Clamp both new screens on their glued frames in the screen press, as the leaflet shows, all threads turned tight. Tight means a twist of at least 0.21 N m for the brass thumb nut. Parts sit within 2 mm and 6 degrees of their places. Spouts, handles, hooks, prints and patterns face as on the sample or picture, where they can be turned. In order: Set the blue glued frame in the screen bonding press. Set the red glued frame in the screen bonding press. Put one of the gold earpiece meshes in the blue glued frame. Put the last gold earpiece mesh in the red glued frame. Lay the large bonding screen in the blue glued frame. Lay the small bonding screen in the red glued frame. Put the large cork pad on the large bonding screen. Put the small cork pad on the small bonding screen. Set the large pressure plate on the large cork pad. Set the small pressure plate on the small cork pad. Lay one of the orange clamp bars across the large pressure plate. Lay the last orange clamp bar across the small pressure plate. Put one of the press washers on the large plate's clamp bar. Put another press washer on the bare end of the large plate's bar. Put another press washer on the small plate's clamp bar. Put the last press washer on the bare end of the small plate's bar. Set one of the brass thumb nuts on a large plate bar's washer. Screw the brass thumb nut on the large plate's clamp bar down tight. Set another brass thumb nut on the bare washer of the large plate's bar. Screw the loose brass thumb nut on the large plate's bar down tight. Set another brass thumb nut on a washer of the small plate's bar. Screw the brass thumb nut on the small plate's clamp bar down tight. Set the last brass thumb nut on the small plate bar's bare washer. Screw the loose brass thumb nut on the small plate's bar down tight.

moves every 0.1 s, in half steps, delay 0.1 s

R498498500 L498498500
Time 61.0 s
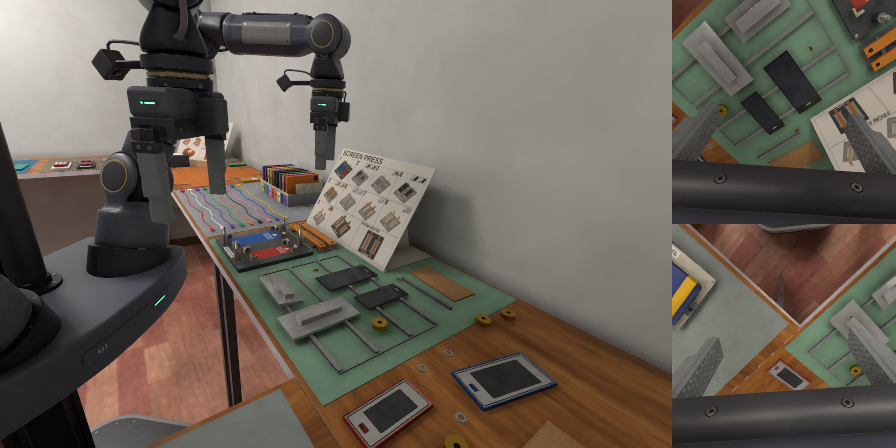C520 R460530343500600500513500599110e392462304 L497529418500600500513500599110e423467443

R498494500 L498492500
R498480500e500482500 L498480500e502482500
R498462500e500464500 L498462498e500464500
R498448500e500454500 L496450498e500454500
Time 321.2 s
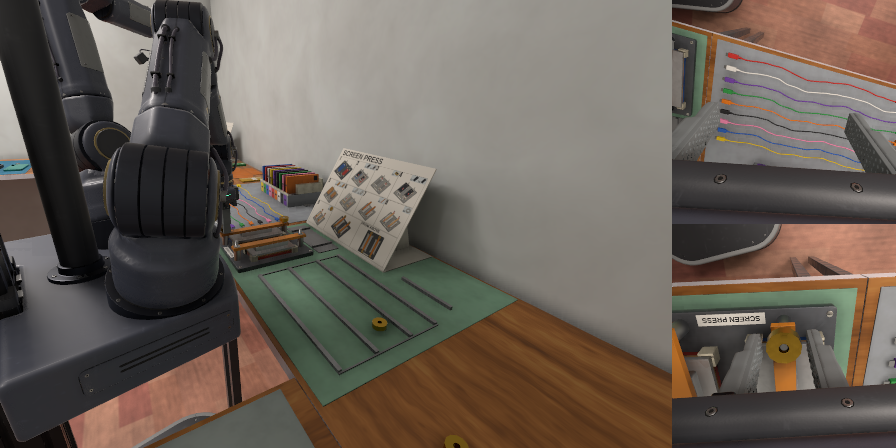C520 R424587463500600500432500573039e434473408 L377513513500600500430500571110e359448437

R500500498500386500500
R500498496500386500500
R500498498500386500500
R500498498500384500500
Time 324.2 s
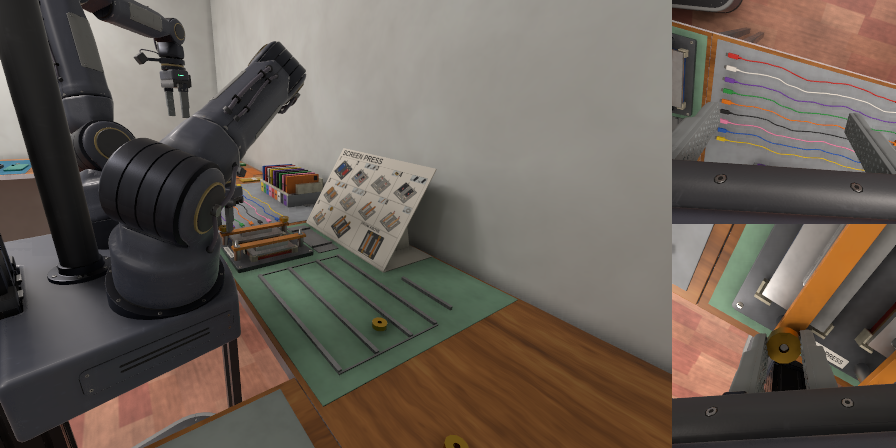C520 R424587463500600500592500461028e472487417 L377513513500600500430500571110e359448437

R500500498500616500500
R500500498500616500500
R500500498500614500500
R500500498500616500500
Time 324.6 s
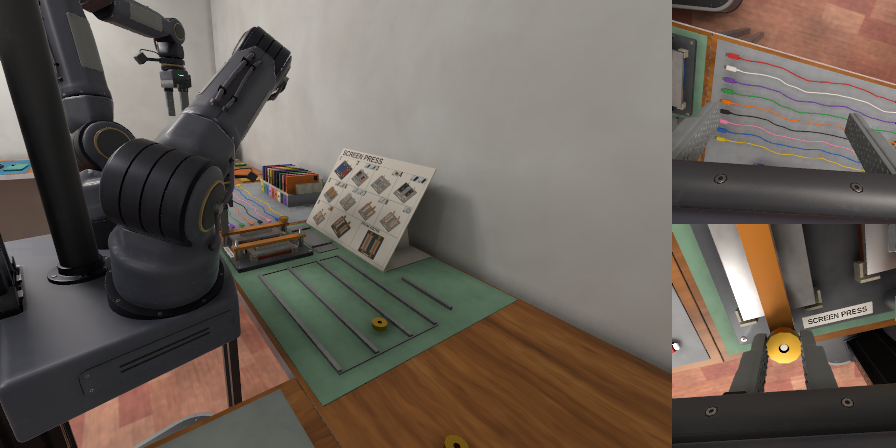C520 R424587463500600500532500405028e466482415 L377513513500600500430500571110e359448437

R500500498500616500500
R500500498500614500500
R500500498500616498500
R500500498500614500500
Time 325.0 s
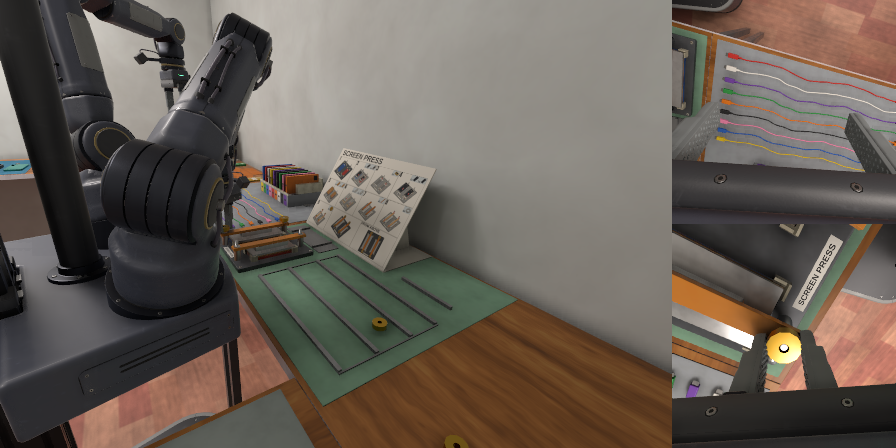C520 R424588463500600500450500413028e458477413 L377513513500600500430500571110e359448437

R500500498500616500500
R500500498500616500500
R500500498500614500500
R500500498500616500500
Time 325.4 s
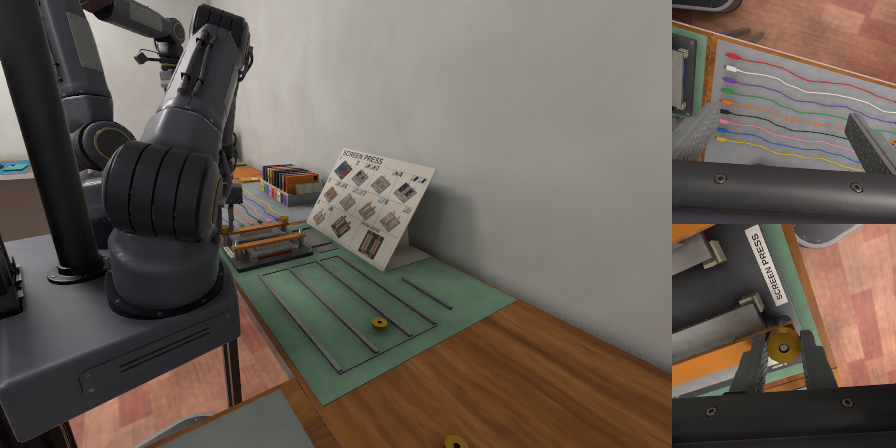C520 R424588462500600500402500480028e448474411 L377513513500600500430500571110e359448437

R500500498500614500500
R500500498500616500500
R500500498500612500500
R500500498500614500500
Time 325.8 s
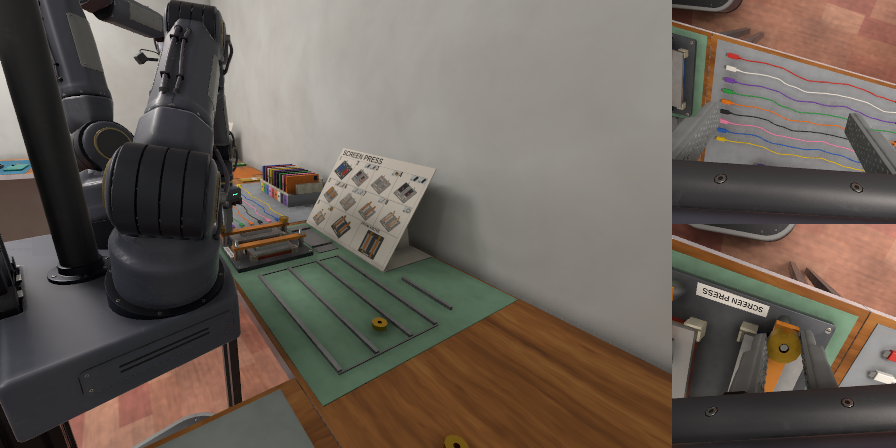C520 R424588462500600500420500560028e439473409 L377513513500600500430500571110e359448437

R500500498500616500500
R500500498500614500500
R500500498500614500500
R500500498500616500500
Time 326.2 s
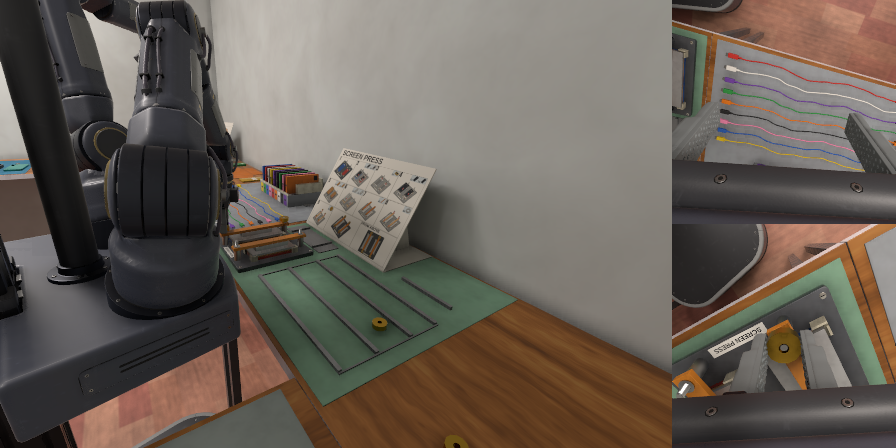C520 R424588463500600500492500600028e429473407 L377513513500600500430500571110e359448437

R500500498500610500500
R500500498500590500500
R500500498500566500511
R500500498500536500500
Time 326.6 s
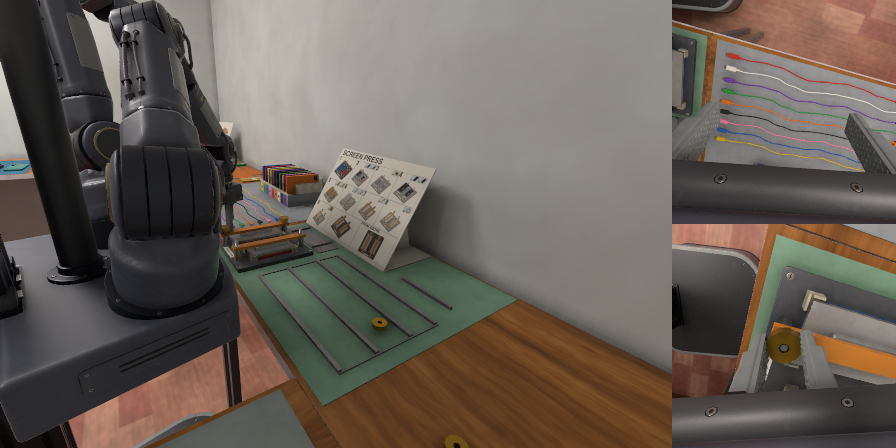C520 R424588463500600501561500580028e420475405 L377513513500600500430500571110e359448437

hold
hold
hold
hold
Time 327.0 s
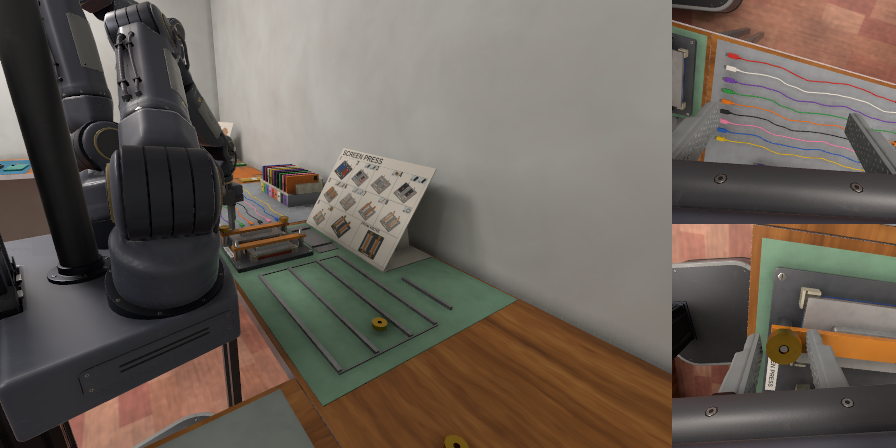C520 R424588463500600501569500573039e418476405 L377513513500600500430500571110e359448437

R500498496500496500500
R500498498500476500500
R500498498500450500500
R500498498500420500500
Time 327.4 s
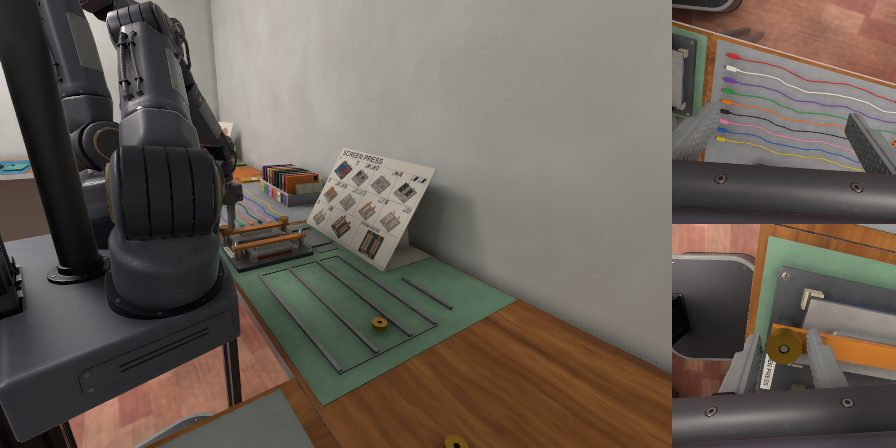C520 R424588463500600500559500581039e419476405 L377513513500600500430500571110e359448437

R502498496500396500500
R502498498500388500500
R500498498500384500500
R500500498500382500500
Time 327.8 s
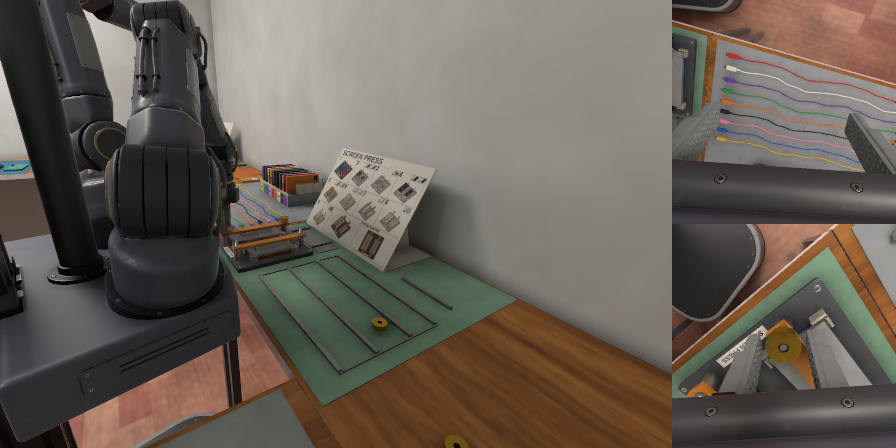C520 R424588463500600500488500599039e427474407 L377513513500600500430500571110e359448437

R500498496500384500500
R500498498500384500500
R500498498500386500500
R500500498500384500500
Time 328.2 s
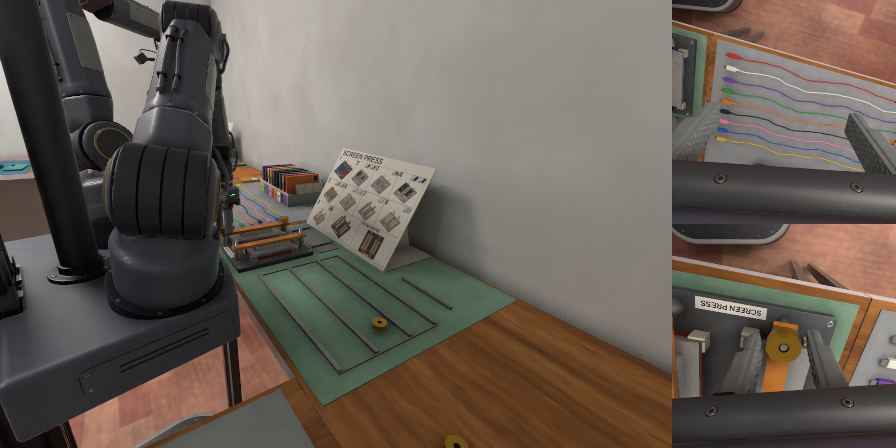C520 R424588463500600500417500556039e437473409 L377513513500600500430500571110e359448437

R500500496500384500500
R500498496500384500500
R500498498500384500500
R500498498500384500500
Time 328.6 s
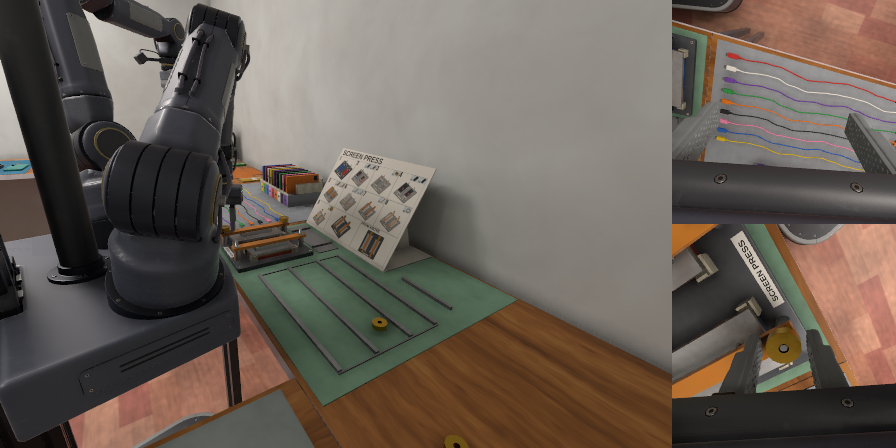C520 R424588463500600500404500473039e447474411 L377513513500600500430500571110e359448437

R500500498500386500500
R500500496500384500500
R500500496500384500500
R500498496500384500500
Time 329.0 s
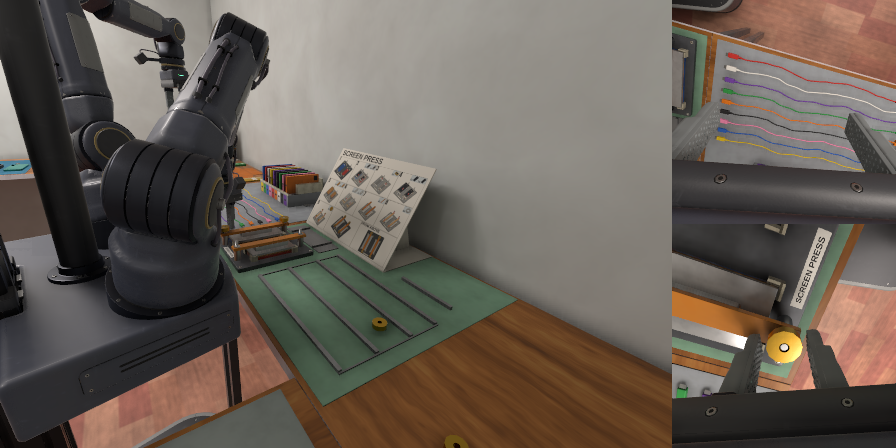C520 R424588463500600500457500410039e456477413 L377513513500600500430500571110e359448437

R500498498500384500500
R502498498500384500500
R500500498500388502500
R500500498500408502500
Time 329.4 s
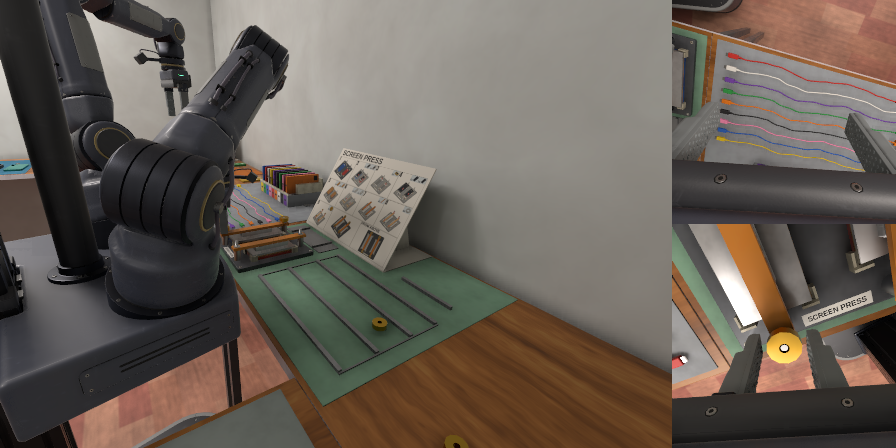C520 R424588463500600500539500408039e465481415 L377513513500600500430500571110e359448437

R500498498500434500485
R500498498502464500500
hold
hold
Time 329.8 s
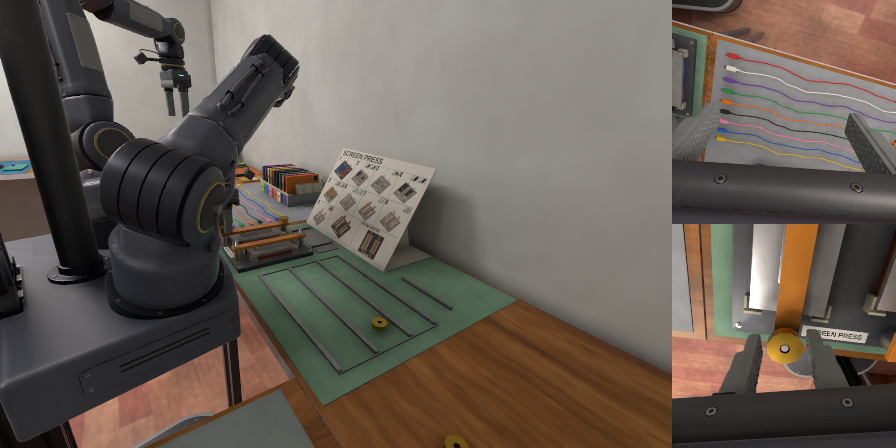C520 R424588463500600500573500432039e469485416 L377513513500600500430500571110e359448437

hold
hold
R498498496500500500493
hold
R500498496500500500504
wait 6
R498498498500522500500
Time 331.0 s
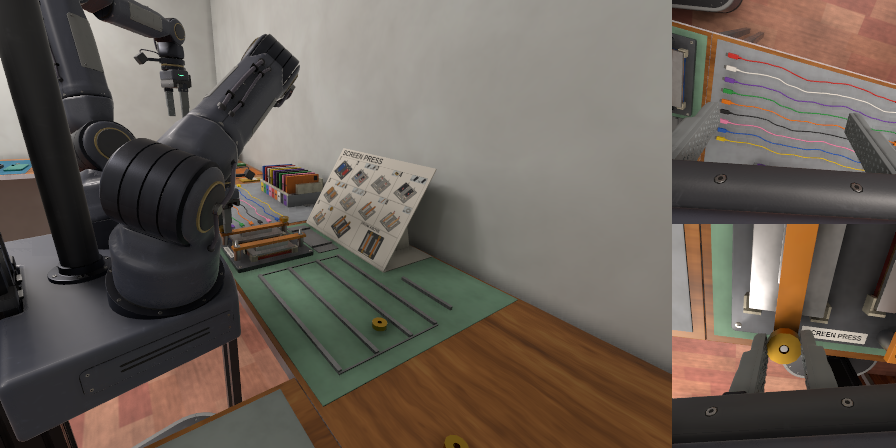C520 R424588463500600500573500432028e469484416 L377513513500600500430500571110e359448437

R498498496500548500500
R498498496500578500500
R498498498500598500500
R498498498500610500500
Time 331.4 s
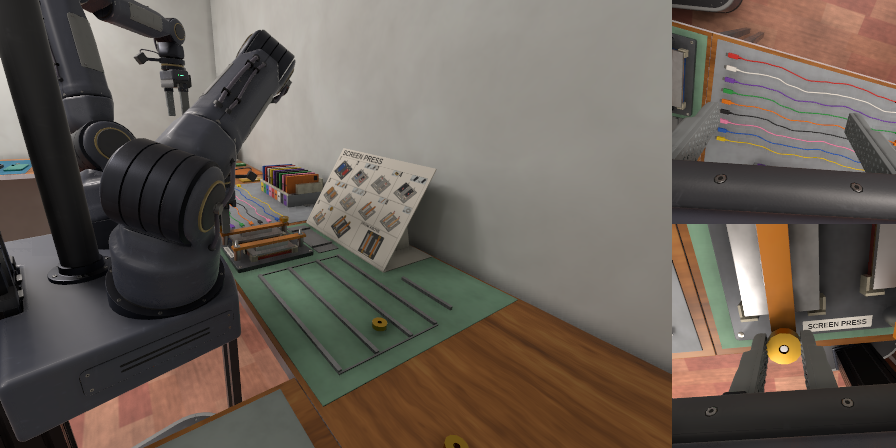C520 R424588463500600500547500412028e466482415 L377513513500600500430500571110e359448437

R498498498500614500500
R498498498500614500500
R498498498500612500500
R498498498500612500500
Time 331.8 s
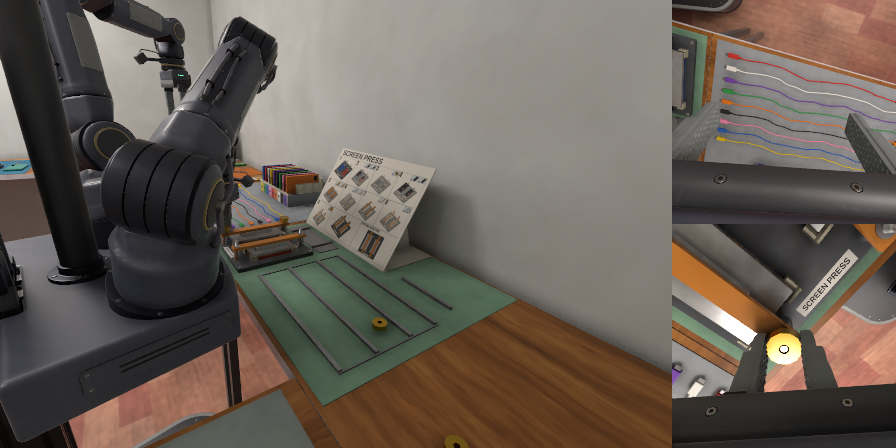C520 R424588462500600500469500405028e459478414 L377513513500600500430500571110e359448437

R498498498500610500500
R498498498500612500500
R498498500500612500500
R500498500500614500500
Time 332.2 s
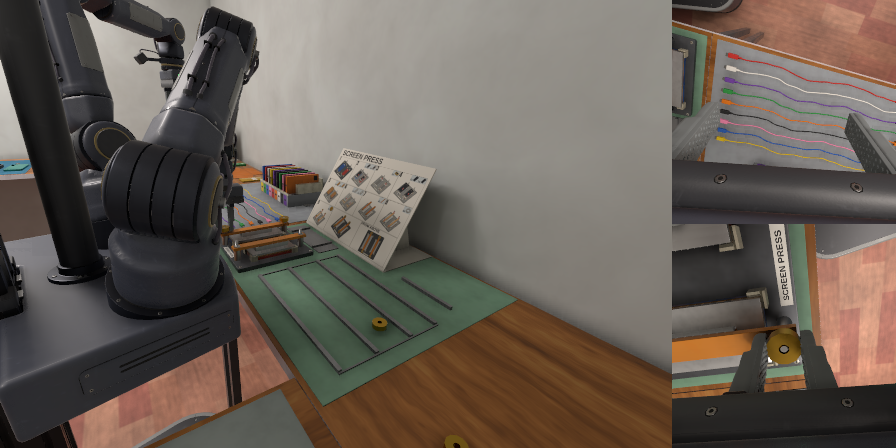C520 R424588462500600500410500457028e450475412 L377513513500600500430500571110e359448437

R500498500502608500500
R500498500502588500500
R500498500502566500500
R500498500502556500500
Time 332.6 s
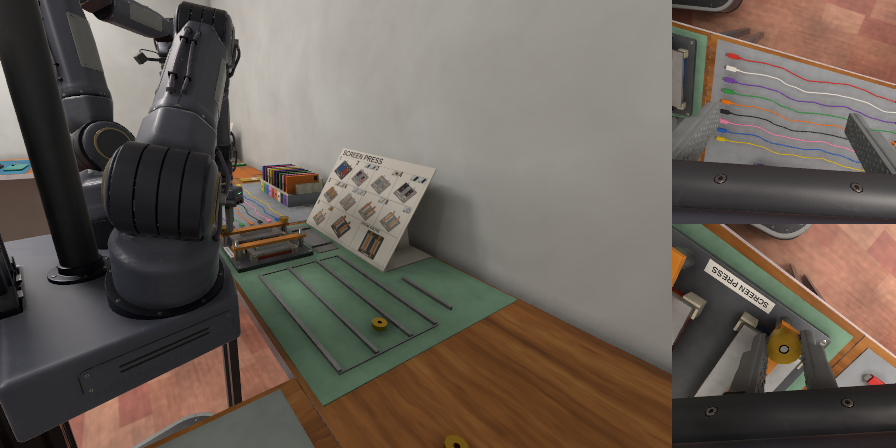C520 R424588462500600500405500531028e442473410 L377513513500600500430500571110e359448437

R500498500502554500500
R500498500500554500500
R500498500500554500500
R500498500502554500500
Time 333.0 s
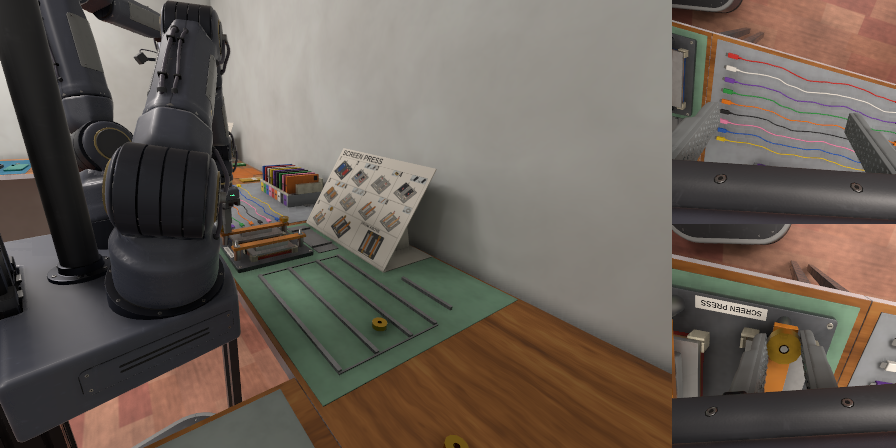C520 R424588462500600500426500567028e437473409 L377513513500600500430500571110e359448437

R500498500502554500500
R500498500502554500500
R502496500502554500500
R502496498500554500500
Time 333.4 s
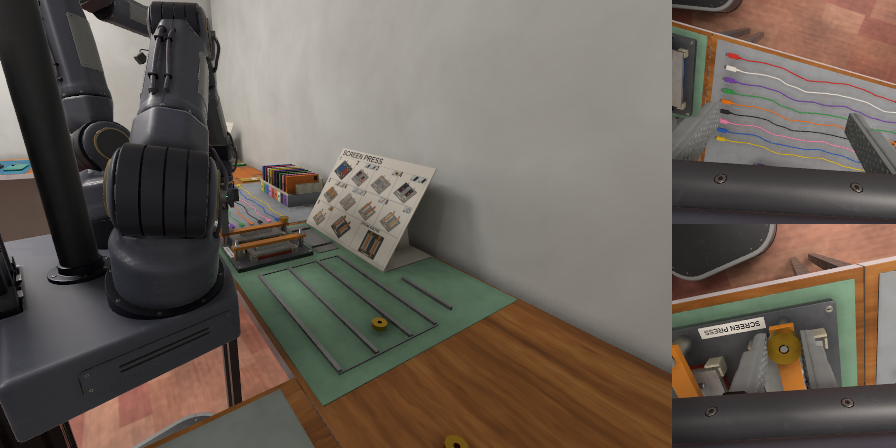C520 R424588462500600500457500590028e432473408 L377513513500600500430500571110e359448437

R502496498500552500500
R500498498500486500500
hold
hold
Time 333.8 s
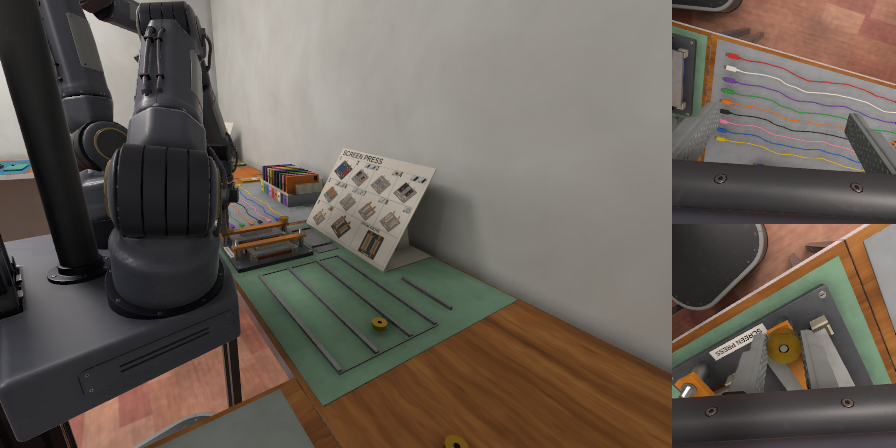C520 R424588462500600500477500597028e430473408 L377513513500600500430500571110e359448437

hold
hold
R500498498500508500500
R500498498500518500500
R500498498502518500500
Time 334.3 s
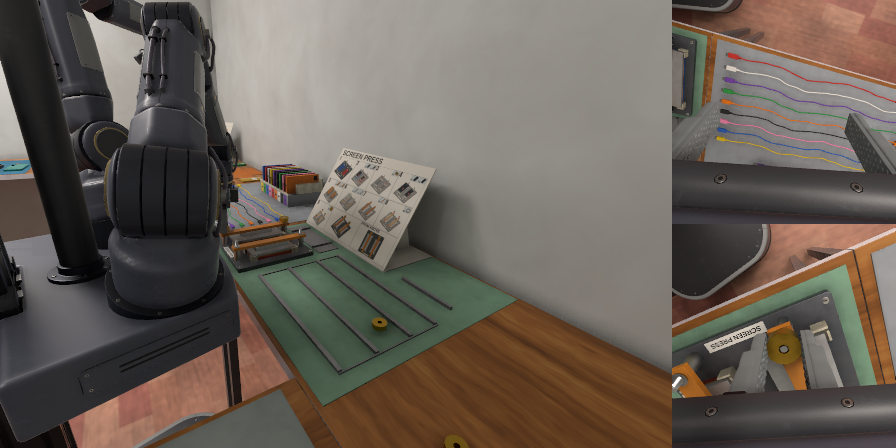C520 R424588462500600500473500596028e430473408 L377513513500600500430500571110e359448437

hold
hold
R500498498500502500512
hold
hold
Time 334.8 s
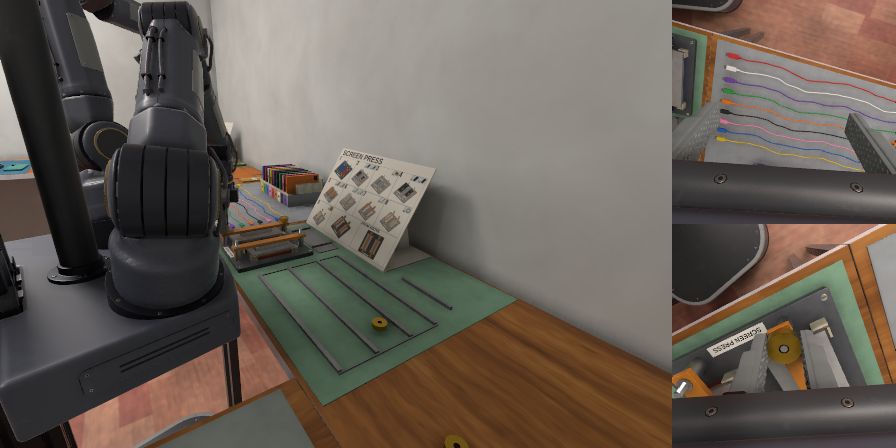C520 R424588462500600500478500598028e430473407 L377513513500600500430500571110e359448437

hold
hold
hold
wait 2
R500486496
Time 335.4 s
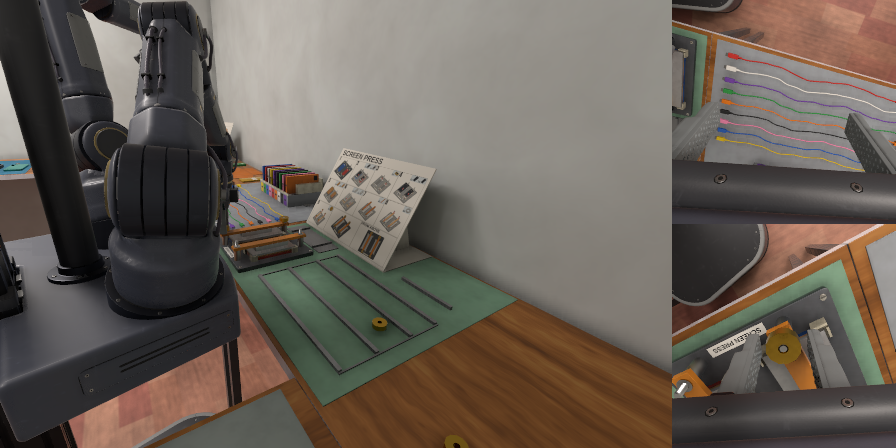C520 R424588463500600500479500598040e429473407 L377513513500600500430500571110e359448437

R504472494500500500503
R517460485500498500500
R533460472500496500500
R558472455500492500500
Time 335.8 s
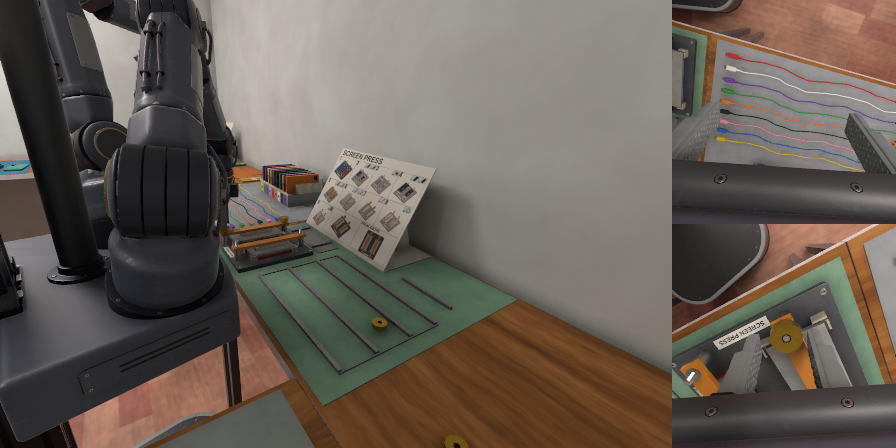C520 R425583461500600500479500598040e431470405 L377513513500600500430500571110e359448437

R579492438500488500500
R592502427500486500500
R594504423500484500500
R594504421500482500500
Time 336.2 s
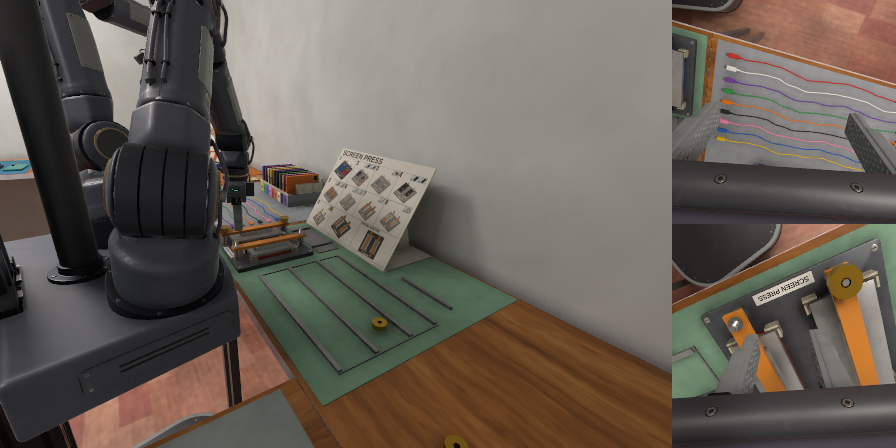C520 R441580450499600500471500596043e441462398 L377513513500600500430500571110e359448437

R592506419500480498500
R594506415500478498500
R594504413500478500500
R588504415500478500500
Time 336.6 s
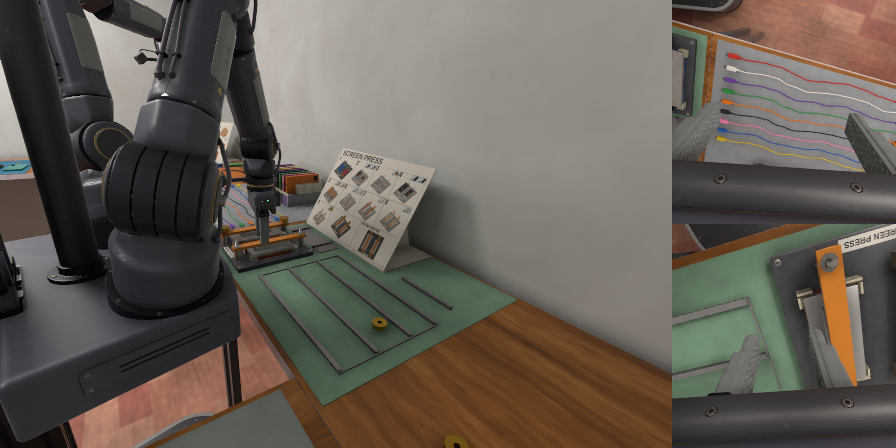C520 R461581432500600500457500590043e456456391 L377513513500600500430500571110e359448437

R586506415500476498500
R586506413498474498500
R582504414498476500500
R580504414500476500500
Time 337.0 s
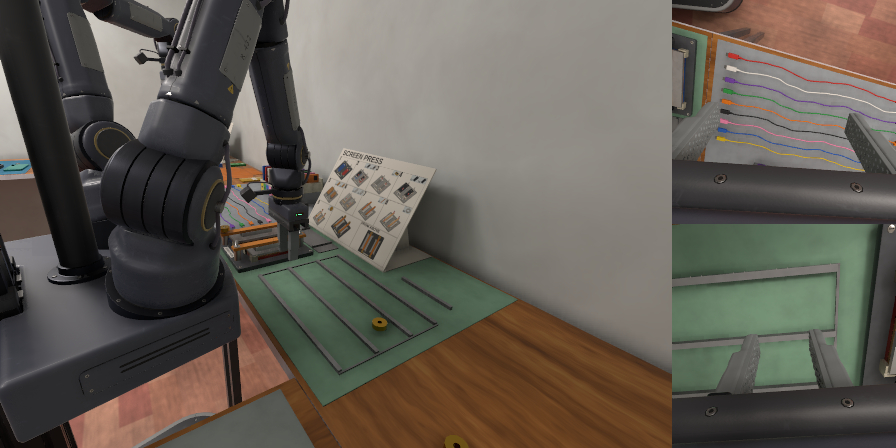C520 R479583414500600500442500581043e471454381 L377513513500600500430500571110e359448437

R578506414500476498500
R572506416500476498500
R570504416500476500500
R572504414500476500500
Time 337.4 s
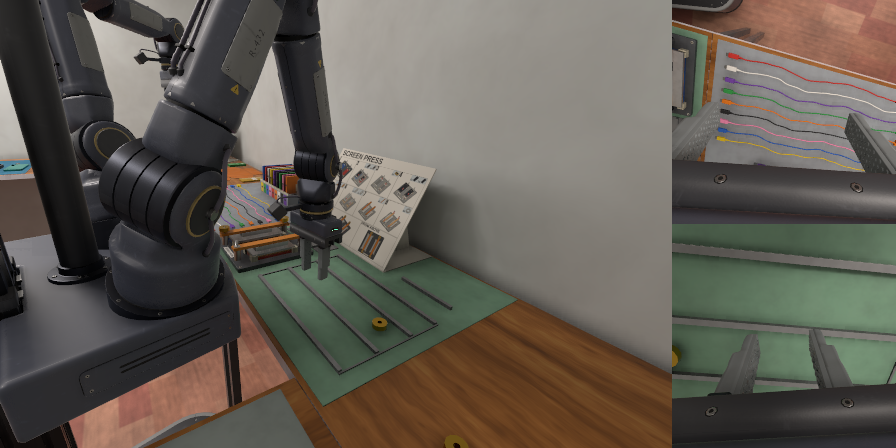C520 R495584396500600500428500570043e483453368 L377513513500600500430500571110e359448437

R570504412500476498500
R570504412500478498500
R569504410500478498500
R569506406498478500500
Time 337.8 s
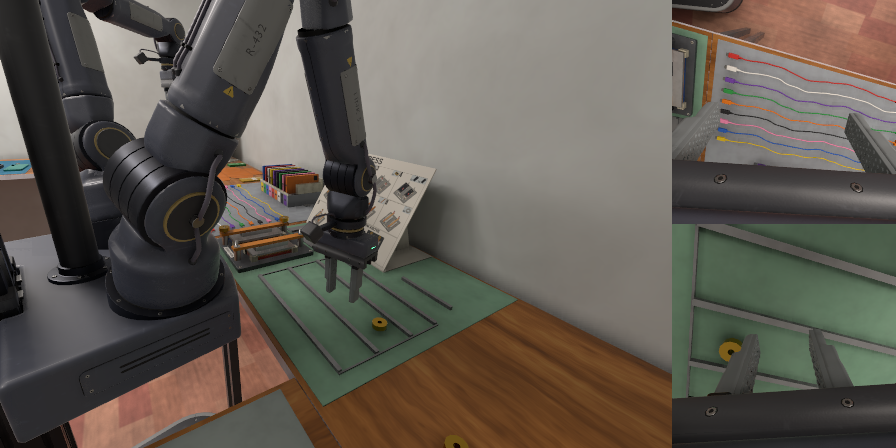C520 R510585378500600501417499556043e492454353 L377513513500600500430500571110e359448437

R567506404498478500500
R567506402500478498500
R565504401500478498500
R567504394500478500500
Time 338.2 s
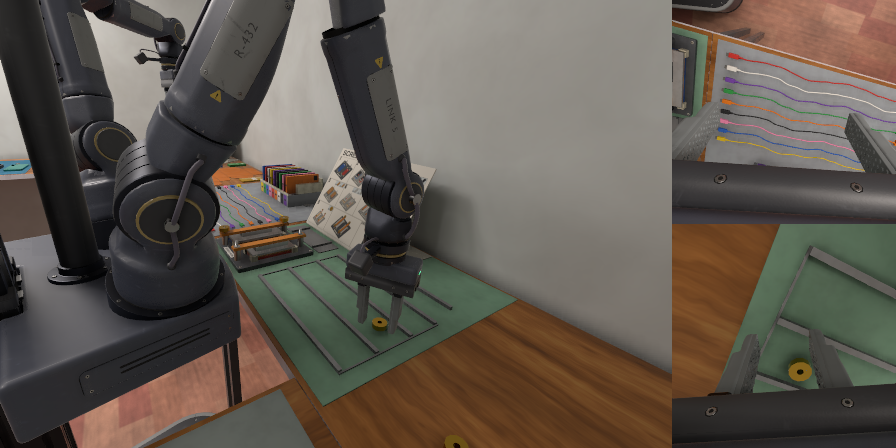C520 R525586358500600501409500542043e496457340 L377513513500600500430500571110e359448437

R567504392500480500500
R563506393500484500500
R559508397500484498500
R546518416500488498500
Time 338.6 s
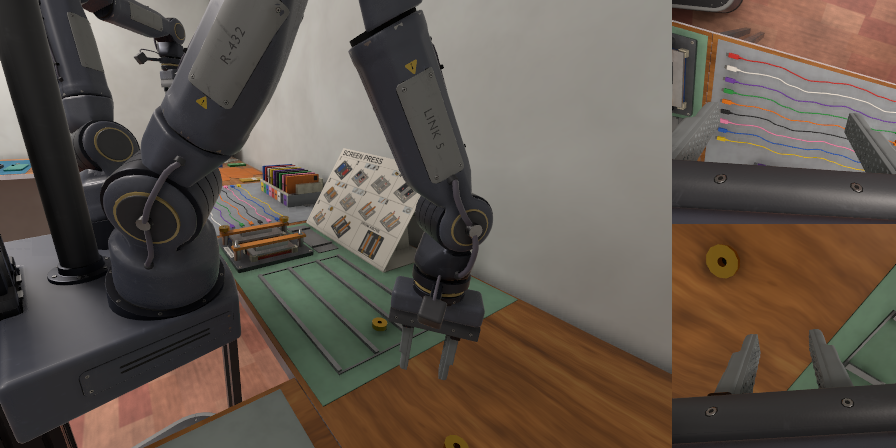C520 R539588336499600501404499529043e500461329 L377513513500600500430500571110e359448437

R537526432500492498500
R522532459498496500500
R509528484
R500516496
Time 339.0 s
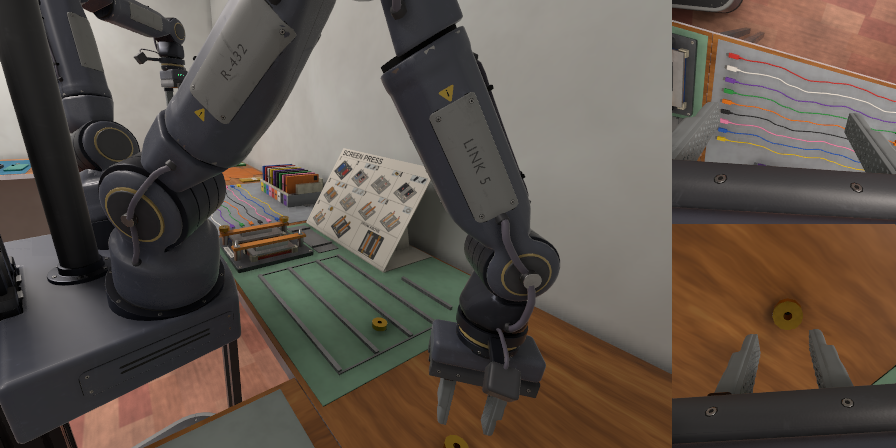C520 R547593321500600501403499523043e505468323 L377513513500600500430500571110e359448437

R498504498500500498500
hold
hold
hold
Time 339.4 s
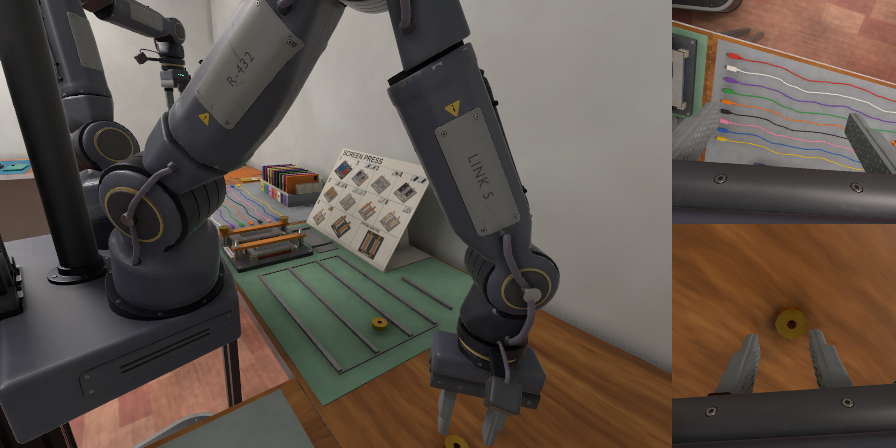C520 R547595321500600500403500523043e507469322 L377513513500600500430500571110e359448437

hold
R498498500
R496500502
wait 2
R498498498
